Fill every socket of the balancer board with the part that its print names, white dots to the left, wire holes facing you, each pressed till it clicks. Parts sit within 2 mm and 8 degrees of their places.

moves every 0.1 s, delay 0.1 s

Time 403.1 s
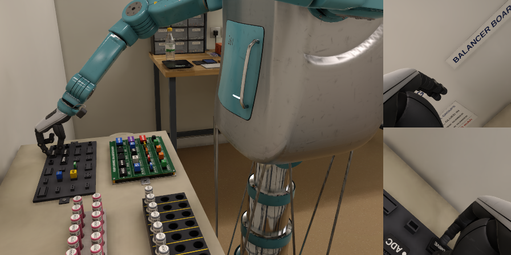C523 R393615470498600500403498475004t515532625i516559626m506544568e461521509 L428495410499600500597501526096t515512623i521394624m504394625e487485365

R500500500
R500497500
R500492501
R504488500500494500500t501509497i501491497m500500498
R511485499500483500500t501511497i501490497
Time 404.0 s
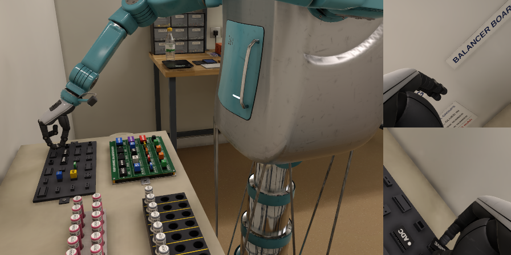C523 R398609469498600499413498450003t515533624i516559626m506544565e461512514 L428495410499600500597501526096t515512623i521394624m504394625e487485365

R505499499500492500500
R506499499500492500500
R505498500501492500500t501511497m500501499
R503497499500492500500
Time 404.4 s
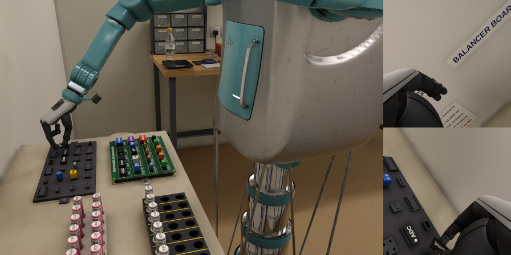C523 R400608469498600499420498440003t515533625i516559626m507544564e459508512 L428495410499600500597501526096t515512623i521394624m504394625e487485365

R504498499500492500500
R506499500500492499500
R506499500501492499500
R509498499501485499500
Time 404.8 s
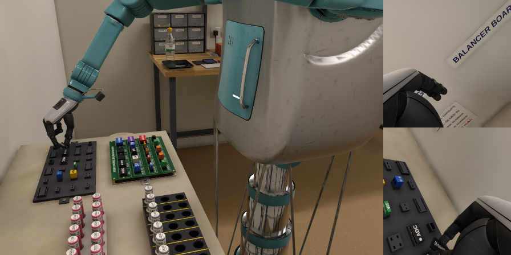C523 R402607468498600499428498431004t515533625i516559626m507545563e458506511 L428495410499600500597501526096t515512623i521394624m504394625e487485365

R517496497500471498500
R525496497500459498500e503506507
R527496498500455499500e504512508
R527497498500456499500e504515504
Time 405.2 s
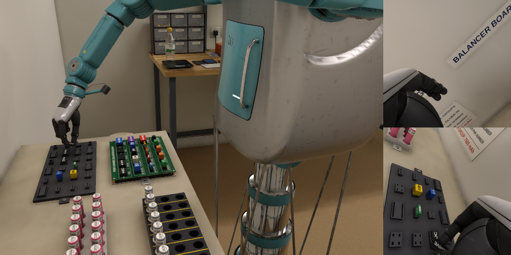C523 R410606467500600499467499406004t515533625i516559626m507545563e459506512 L428495410499600500597501526096t515512623i521394624m504394625e487485365

R526497497500456499500e503517498
R526498497500456499500e503518494
R527499498500457499500e499515487
R527499497500457499500e496509481
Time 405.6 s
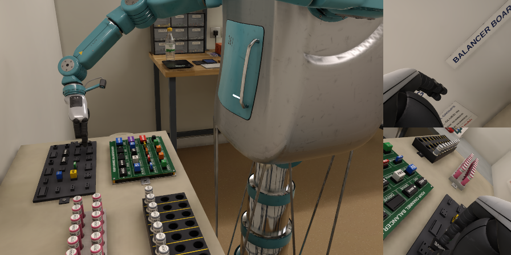C523 R422605466501600500531500405004t515533625i516559626m507545563e460513513 L428495410499600500597501526096t515512623i521394624m504394625e487485365

R526499496499456499500
R527500496499455498500
R527500496499455498500
R527501496499455498500e498502479
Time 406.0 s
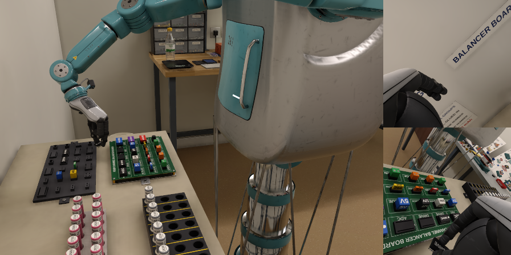C523 R433604465503600500583498445004t515533625i516559626m507545563e459516504 L428495410499600500597501526096t515512623i521394624m504394625e487485365

R527503496499455499500
R525506496499459499500
R521509497499465499500t502511496e500505486
R516511498499474498500e502509490
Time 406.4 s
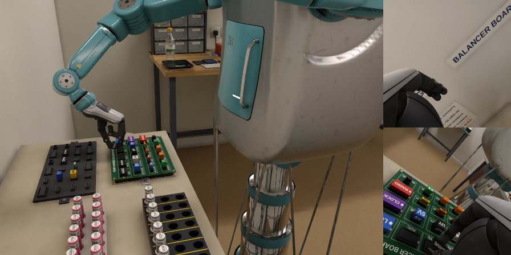C523 R444606463504600501600496505004t515533625i516559626m507545563e458516496 L428495410499600500597501526096t515512623i521394624m504394625e487485365

R508512499500487499500
R502511499
R500508500
R500505500
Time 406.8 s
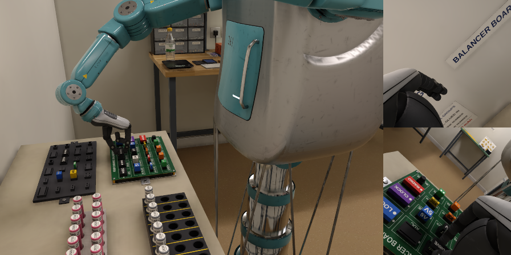C523 R447611463505600501597495523004t516533624i516559626m507545563e458520492 L428495410499600500597501526096t515512623i521394624m504394625e487485366

hold
hold
hold
R499500499500498499500
R499501499499497498500
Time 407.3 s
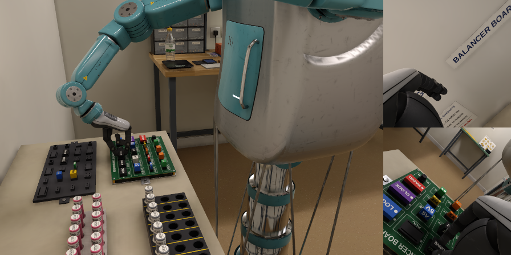C523 R447612463505600501597495523004t516533624i516559626m507545563e459521491 L428495410499600500597501526096t515512623i521394624m504394625e487485366

R500502499
R500503500500499500500
R500504500
R500504500
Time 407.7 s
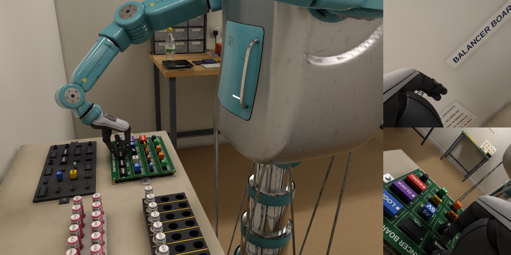C523 R447613463507600501596493526004t516533624i516559626m507545563e459522490 L428495410499600500597501526096t515512623i521394624m504394625e487485365

R500503500
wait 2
R500501500t501505499i501494498
R500500500t500501500i500499500
Rt500499500i500501500
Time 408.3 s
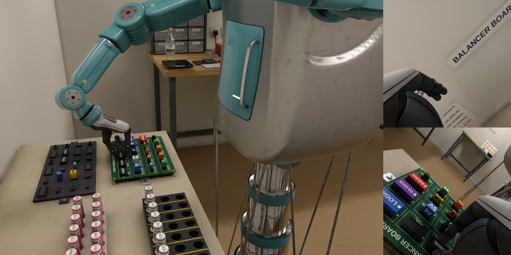C523 R447613463507600501596493526004t516533624i516560626m507545563e459523489 L428495410499600500597501526096t515512623i521394624m504394625e487485365

Rt500499500i500502500
R500500500t500498500i500502500
R500499500t500497500i500503500
R500494500t500496500i499504500
R500490500m500500502
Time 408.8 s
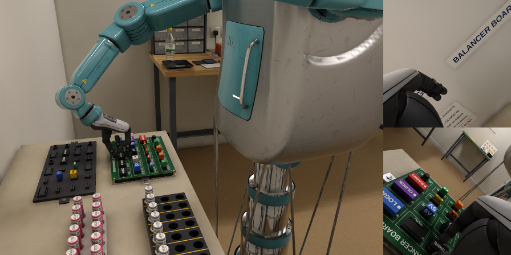C523 R447613463507600501596493526009t516530624i516563626m507545563e459522489 L428495410499600500597501526096t515512623i521394624m504394625e487485365

R500492500t500499500m500498504
Ri500500499m500499508
Rm500499504
Rm500500503
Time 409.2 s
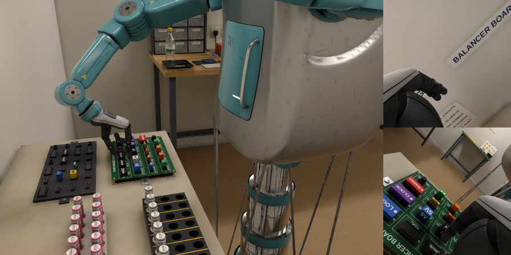C523 R447610463507600501596493526011t516528624i515565626m507543568e459520491 L428495410499600500597501526096t515512623i521394624m504394625e487485365

Rt499503500i500496500m500500505
R501500500500500502500t499505500
R501500500499501504500i500495500
R500500500499501505500t500505500i500495500
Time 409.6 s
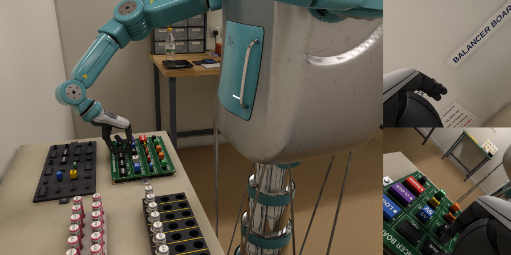C523 R447610463505600501597495526006t515531624i515562626m507543573e458520492 L428495410499600500597501526096t515512623i521394624m504394625e487485365

R500501500500500504500t500504500i500495500
R501501500500500502500t500504500i501495500
R500501500t500504500i501494500
R500503501t500504500i501494500
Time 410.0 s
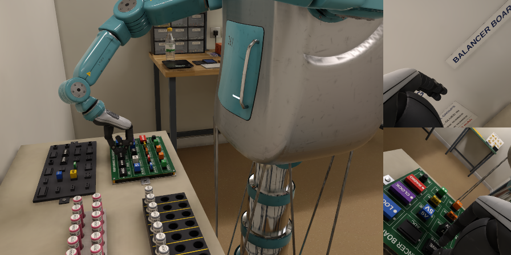C523 R447611463500600500597500525000t515536624i516557626m507544574e458518494 L428495410499600500597501526096t515512623i521394624m504394625e487485365

R501506501t500505500i501495500
R502508501t500505500i500496499
R502510501t500501499i500497499
R502513501t500508497i501491497m500500499
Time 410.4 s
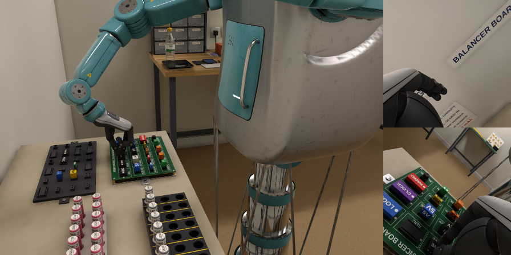C523 R447612463500600500597500525000t515539625i517552626m507544574e458519494 L428495410499600500597501526096t515512623i521394624m504394625e487485365

R503515501500500500500t501514495i502485495m500500497
R502515501t501518494i503482493
R502514501m500500497
R501506500m500500497
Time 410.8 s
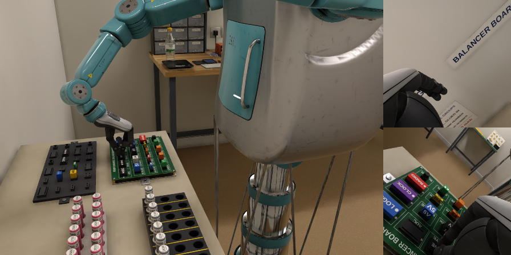C523 R448612463499600500597501525000t515540624i517551625m507544571e458519494 L428495410499600500597501526096t515512623i521394624m504394625e487485365

R499499501t501516494m500500497
R499498501
Rm500500497
hold
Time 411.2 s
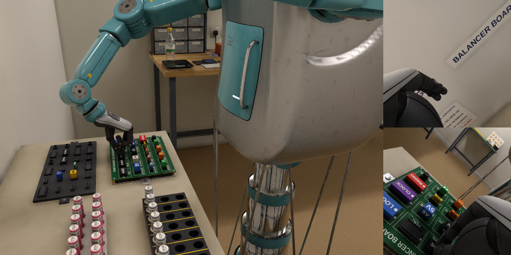C523 R448612463500600500597500525000t516540624i519551626m507544568e458519494 L428495410499600500597500526096t515512623i521394624m504394625e487485365

hold
R499492501m500500498
R498486501500502500500t500510496i500489495m500500501
R494484499500512500500t500498499i498504500m500500505
